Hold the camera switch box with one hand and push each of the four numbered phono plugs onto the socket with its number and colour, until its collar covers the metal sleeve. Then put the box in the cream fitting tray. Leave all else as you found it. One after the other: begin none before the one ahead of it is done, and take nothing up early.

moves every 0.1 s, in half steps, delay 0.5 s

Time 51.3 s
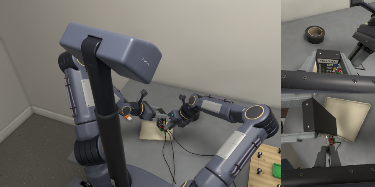C539 R519727457444582513581550532010e586647387 L514715473580552531541492409055e428618446

R493500517505504504500 L508496477490506494500
R493500517499504514500 L510498476
R495498516494506526500 L510500476491506496500
R497498511490506533500
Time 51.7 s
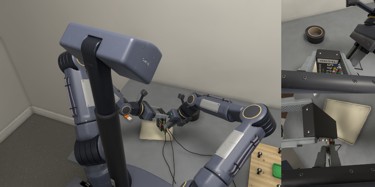C539 R518727459444582513581550532010e585647388 L514715473580552531541491409055e427618446

R497496511491506530500 L508498477491504496500
R497496511502504508500
R497498511513502482500
R496498509517502468500 L508500477
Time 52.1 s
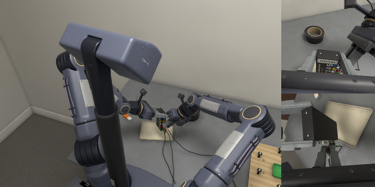C539 R517727461440579513579554530010e586650389 L514714473581552529540489409055e426618446

R496496509518502470500
R498496505510500481500 L508502485497502499500
R502496499504498491500 L504502491501500502500
R502494495499498498500 L501502497504498503500
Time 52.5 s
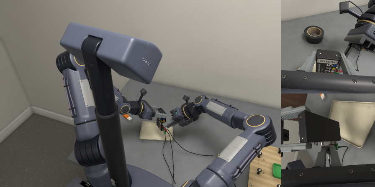C539 R517727461428569509569568525010e590660389 L514714473581552529539489409056e425618446

R502494492497498499500 L496502502506498503500
R502496492 L496502505
L497500504504498503500
hold
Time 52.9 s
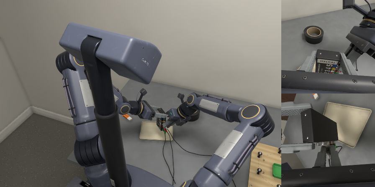C539 R517727461443581515580551531010e584648390 L514714473581551528539489409056e426618446

hold
R502496495500500500512
hold
hold
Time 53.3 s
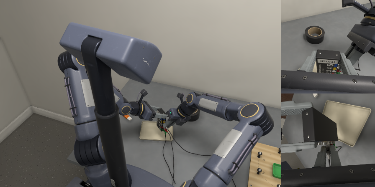C539 R517727461445582513581550532010e584647390 L514715473580552531540492409055e427618446

hold
hold
hold
hold
hold
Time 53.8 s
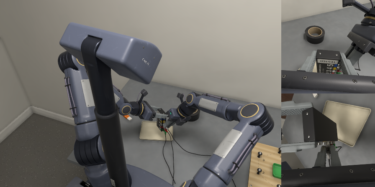C539 R517727461445582513581549532010e584647390 L514715473580552531540492409055e428617446

R503498496500500500506
R514486492
R531476486
R561478469502502492500e525478454
R585488456507506483500e529466436
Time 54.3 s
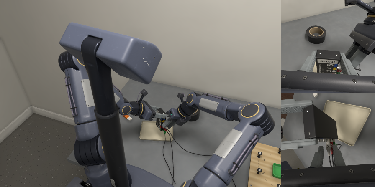C539 R517727460445582513581550532022e584647389 L514715474579552532541494409055e428617446

R596504450511510474500e515446431
R598516449514512463500e494432438
R596522450516512457500
R598526449515514460500
